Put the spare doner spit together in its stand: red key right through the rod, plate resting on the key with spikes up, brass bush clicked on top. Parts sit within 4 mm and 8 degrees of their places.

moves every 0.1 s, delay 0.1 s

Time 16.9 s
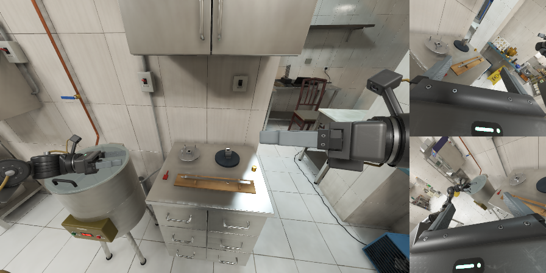C533 R535539308421530554562539568110e648539264 L424593355592514537540465415110e358601267

hold
B500500496
B500500487
B500500473
L502500500 B500500460
R503500499 B500500449
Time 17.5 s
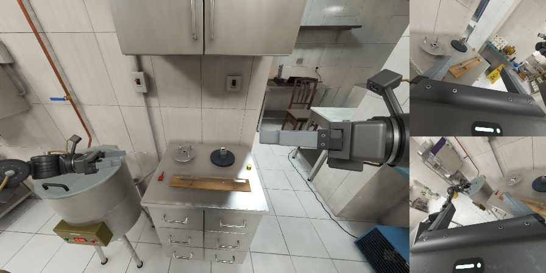C533 R535539308421530554562539568110e648539264 L424593355592514537540465415110e359601267

L503499500 B500500439
B500500432
L501499500 B500500427
B500500424
B500500423
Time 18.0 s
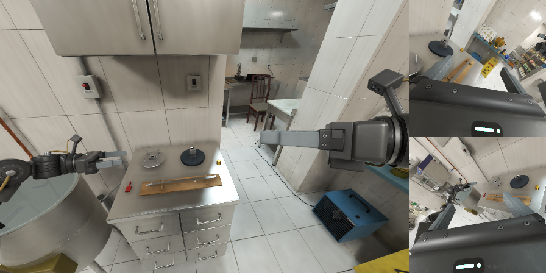C533 R536539308421530554562539568110e647540268 L425593355592514537540465415110e357601263

L500500500 B500500424
B500500430
B500500436
B500500445
B500500456
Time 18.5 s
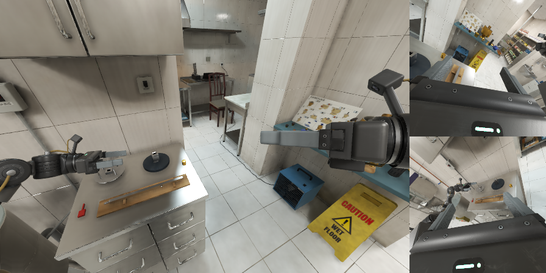C533 R536539308421530554562539568110e647540267 L425593355592514537540465415110e357601265

B500500467
L498500499 B500500480
R499500500 B502500493
R498500500 L498500499 B510500500
B524500501
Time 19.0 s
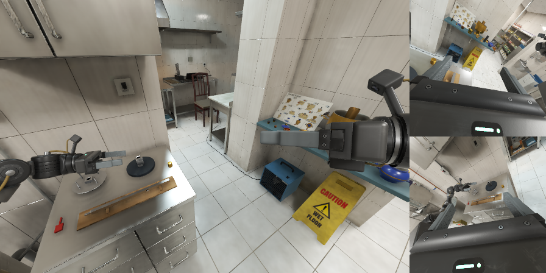C533 R536539308421530554562539568110e648540264 L424592355592514537540465415110e358601268

B538500500
B550500500
B557500500
B560500499
B558500499
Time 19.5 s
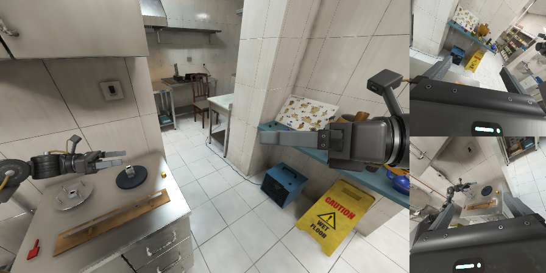C533 R535539308421530554562539568110e647539264 L424593355592515537540465415110e358601267

R499499498 B552500499
B542500500
B529500500
B514500500
B503500504
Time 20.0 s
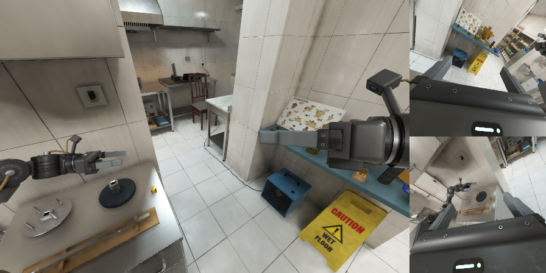C533 R535539308421530554562539568110e647539262 L424593354592515537540464416110e358601265

B499500512
B499500524
L499501501 B500500535
R499501504 B500500544
L498501500 B500500552
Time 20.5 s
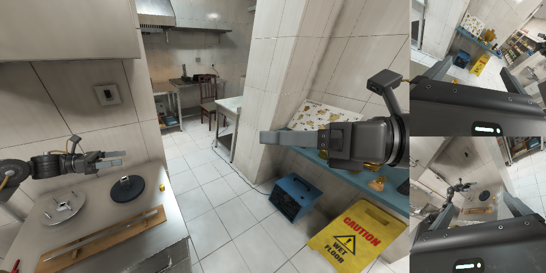C533 R535539308421530554562539568110e647539264 L424593355592515537540465415110e358601267

B500500560
R499499498 B500500568
B500500573
L500500501 B500500578
B500500580
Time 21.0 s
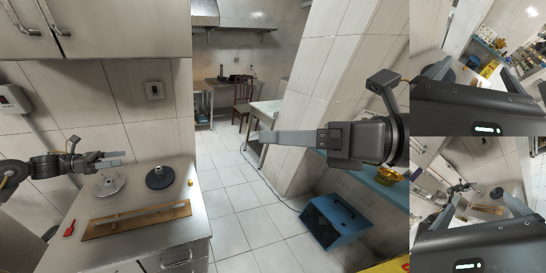C533 R535539309421530554562539568110e649539260 L424593355592514537540465415110e360601271

B500500581
B500500581
B500500580
B500500576
B500500573
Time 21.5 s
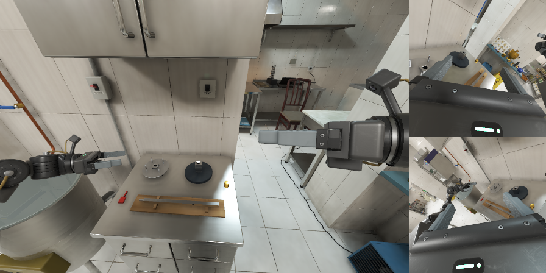C533 R535539309421530554562539568110e649539260 L424593355592514537540465415110e360601271

B500500567
B500500560
B500500551
B500500543
B500500534
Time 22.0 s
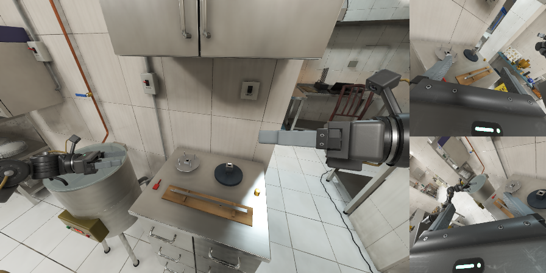C533 R535539309421530554562539568110e649539262 L424593355592514537540465415110e359601269

L502500500 B500500523
R501500499 B500500512
R502500499 L502500501
hold
hold
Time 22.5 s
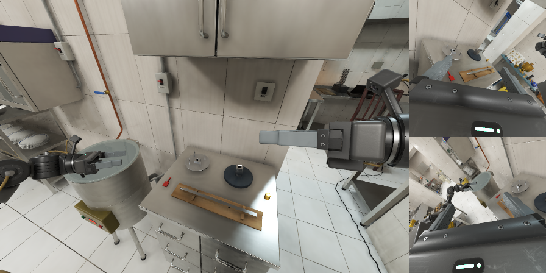C533 R535539308421530554562539568110e648539264 L424593355592514537540465415110e358601267

hold
hold
hold
R500505500e500505500 L500505500e500505500
R501514500e500514500 L501513500e500514500
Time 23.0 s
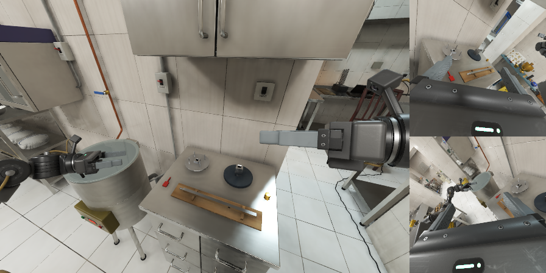C533 R535539308421530554562539568110e648539264 L424593355592514537540465415110e358601267

R500522500e500522500 L501522500e500522500
R500524500e500524500 L500524500e500525500
R500521500e500522500 L499522500e500523500
R500514500e500515500 L500514500e500516500
L500506500
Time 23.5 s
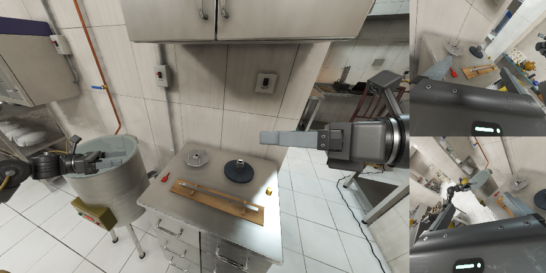C533 R535539308421530554562539568110e648539264 L424593355592514537540465415110e358601267

R500501499
hold
hold
hold
R497511505500498497496 L506508503498497504494
R494523510499496494488 L511516506497493508485
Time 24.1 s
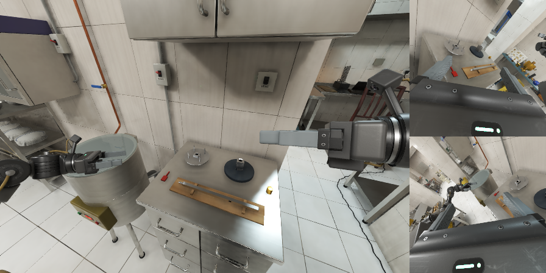C533 R535539308421530554562539569110e647540265 L424593355592515537540465416110e358601267

R489538516499494490500 L516523509496490512500
R487547521499493487486 L518527510495489514491
R485554523499492485500 L519528511494488515500
R485555524498491484491 L518528511494488514491
R485555524498491484500 L518528510494488514500
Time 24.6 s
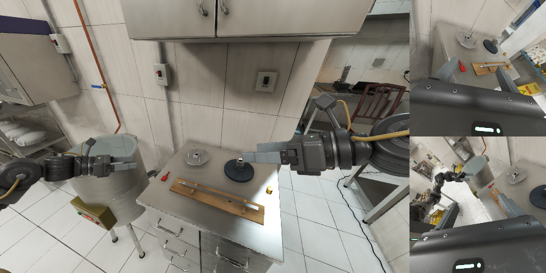C533 R530557316423544545560529574090e641546276 L432604359580535549559468426087e358601269

R485556524499491484492e473514530 L518528509494488515491
R485557524499492484500e471512529 L518528509494488515500
R486556524499492484492e470512528 L517528509494488515492
R486555524499491485500e468511526 L517528509494488515500
R486555524499491485492 L517527510494488515491
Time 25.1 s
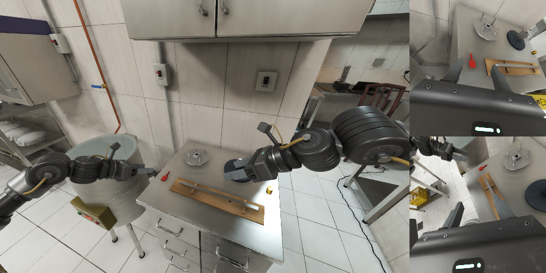C533 R522588330433567531553514584065e624555293 L442619365555560559581480445061e363598286

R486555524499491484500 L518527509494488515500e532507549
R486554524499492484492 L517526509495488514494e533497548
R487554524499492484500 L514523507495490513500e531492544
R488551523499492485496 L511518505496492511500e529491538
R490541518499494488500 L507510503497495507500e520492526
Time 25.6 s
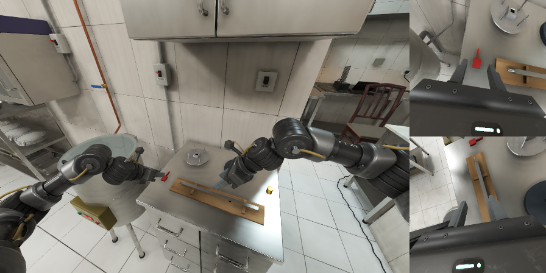C533 R515612340447582521543504590049e609559303 L449631368530574561592495461046e375599304

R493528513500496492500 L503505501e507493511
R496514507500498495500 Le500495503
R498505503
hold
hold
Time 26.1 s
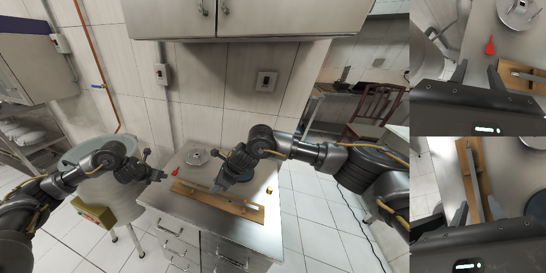C533 R512625346457589517537500593045e596560308 L451634369522577560594500465046e380596311

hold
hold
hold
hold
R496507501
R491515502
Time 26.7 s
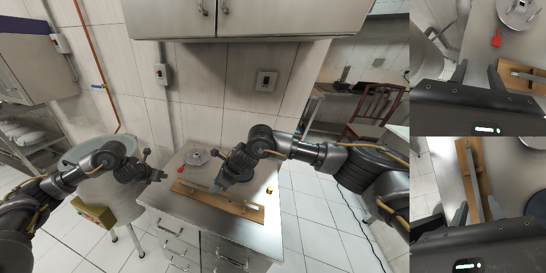C533 R512625346457589517537500593045e596560308 L451634369522577560594500465046e380596310

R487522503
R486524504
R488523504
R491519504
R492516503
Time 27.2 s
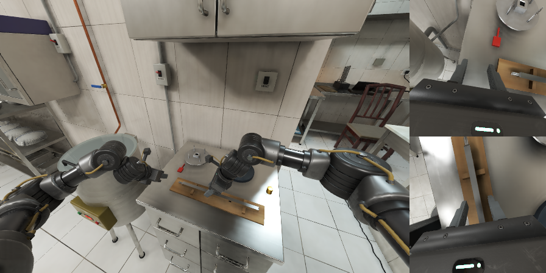C533 R507635348457589517537500593045e591567309 L451634369522577560594500465046e380596310

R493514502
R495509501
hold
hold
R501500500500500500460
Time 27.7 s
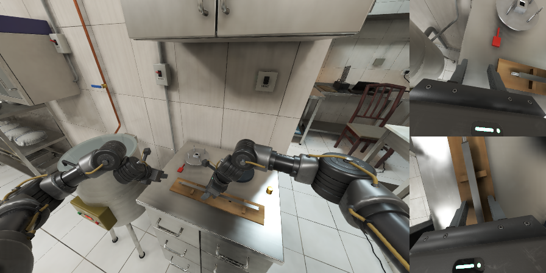C533 R504641349457589517537500593045e587570309 L451634369522577560594500465046e380596310

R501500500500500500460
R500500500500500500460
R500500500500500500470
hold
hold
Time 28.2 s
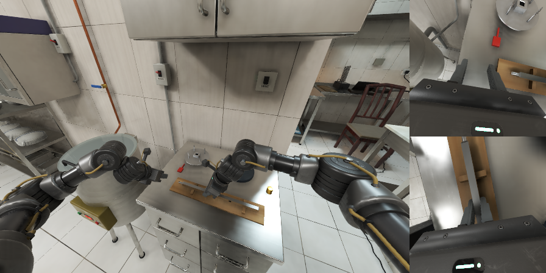C533 R504641349457589517537500593014e587570310 L451634369522577560594500465046e380596310

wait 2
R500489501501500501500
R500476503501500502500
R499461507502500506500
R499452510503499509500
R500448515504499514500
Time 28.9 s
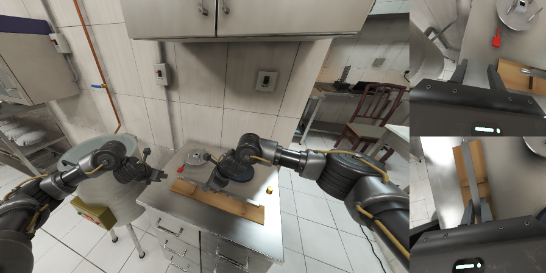C533 R504631351452586519537500593014e590567309 L451634369522577560594500465046e380596310

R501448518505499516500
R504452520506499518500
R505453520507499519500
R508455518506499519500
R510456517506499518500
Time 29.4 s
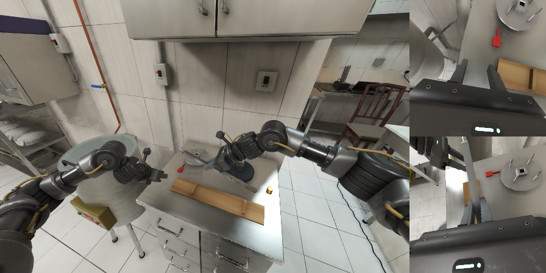C533 R505605361427563525534502594014e604566304 L451634369522577560594500465046e380596310

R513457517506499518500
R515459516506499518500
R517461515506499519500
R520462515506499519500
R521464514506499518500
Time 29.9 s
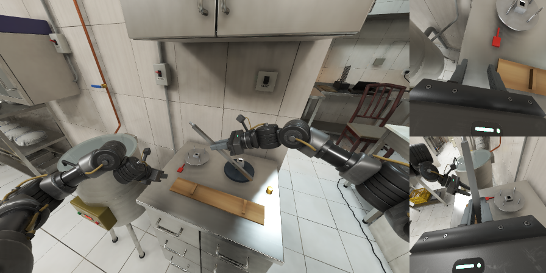C533 R512587368412537529532503595014e612570300 L451634369522577560594500465046e380596310

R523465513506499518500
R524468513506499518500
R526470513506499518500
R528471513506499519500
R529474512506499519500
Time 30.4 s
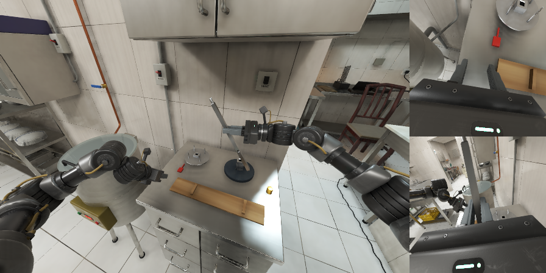C533 R524571375404504529529502596014e617578296 L451634369522577560594500465046e380596310

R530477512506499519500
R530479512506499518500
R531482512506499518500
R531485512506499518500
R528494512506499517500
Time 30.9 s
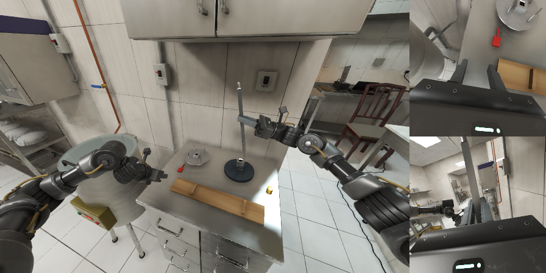C533 R541561382409468525526501597014e614587295 L451634369522577560594500465046e380596310

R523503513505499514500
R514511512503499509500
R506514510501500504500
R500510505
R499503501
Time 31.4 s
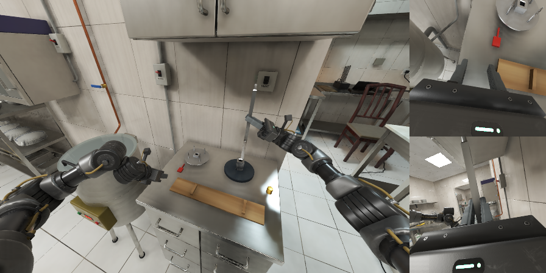C533 R548565387414454522525500597014e606590298 L451634369522577560594500465046e380596310

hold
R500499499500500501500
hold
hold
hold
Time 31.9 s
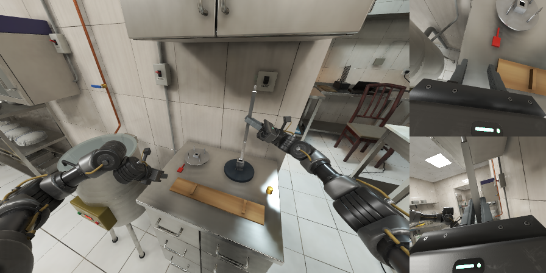C533 R548566388414454522525500597014e606590298 L451634369522577560594500465046e380596310

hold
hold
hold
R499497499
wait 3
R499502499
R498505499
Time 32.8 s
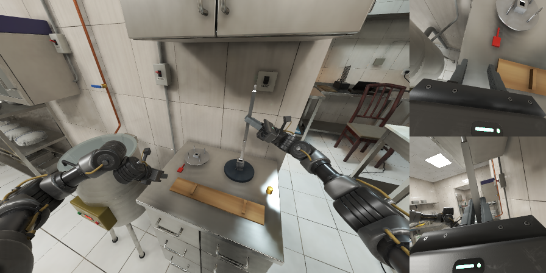C533 R547565387414454522525500597014e606590298 L451634369522577560594500465046e380596310

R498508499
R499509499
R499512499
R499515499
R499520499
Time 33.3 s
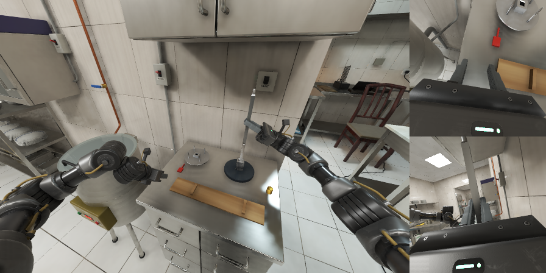C533 R547571387414454522525500597014e605593298 L451634369522577560594500465046e380596310

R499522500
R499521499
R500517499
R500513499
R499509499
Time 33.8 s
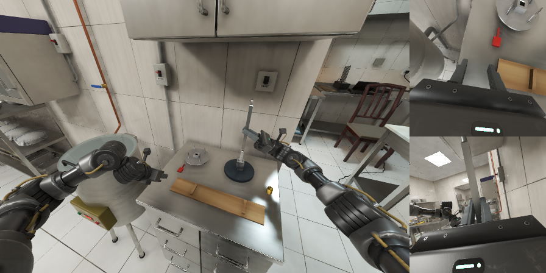C533 R547581387414454522525500597014e602595298 L451634369522577560594500465046e380596310

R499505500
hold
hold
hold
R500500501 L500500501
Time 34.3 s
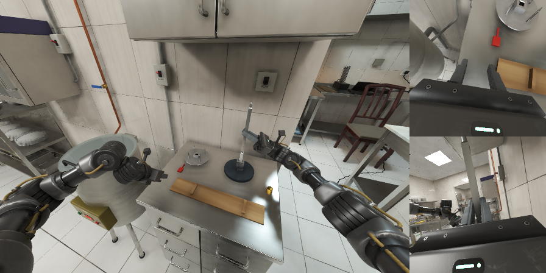C533 R547582388414454522525500597014e601595299 L451634369522577560594500465046e380596311

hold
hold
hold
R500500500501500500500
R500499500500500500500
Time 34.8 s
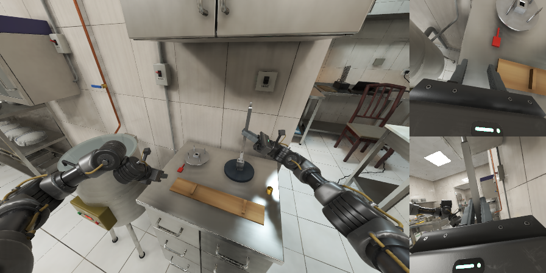C533 R547582388414454522525500597014e601595299 L451634369522577560594500465046e380596310

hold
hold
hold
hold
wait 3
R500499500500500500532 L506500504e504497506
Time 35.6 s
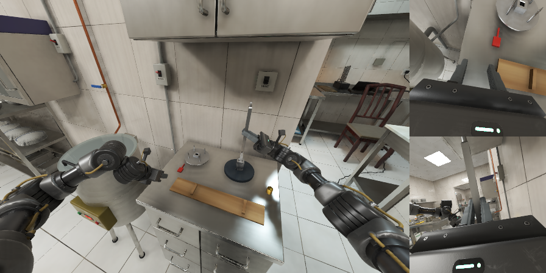C533 R547582388414454523525501597014e601595299 L451634369522577560594500465046e380596310

R502500499 L513499510e508494512
R511501496 L522499517500501500500e516490519
R522505493500501499500 L528499522500502500500e520488522
R531510488498504497500 L531499524e523486524
R533515483495508494500 L531499523e523486523
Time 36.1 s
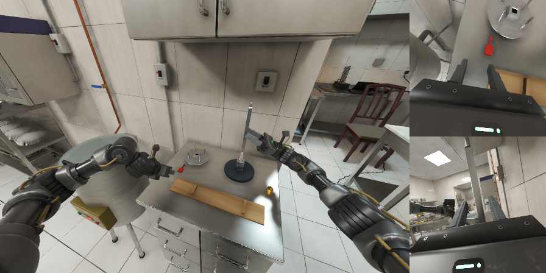C533 R554584385414456525527501596046e608597295 L461634378523577559593499464046e388591319

R526521479492511492500 L525499518501501500500e519491517
R517525479491512490500 L518499513
R511527479490513489500 L508499507500501500500
R509526480490514489500
R510528480490514489500 L500500500
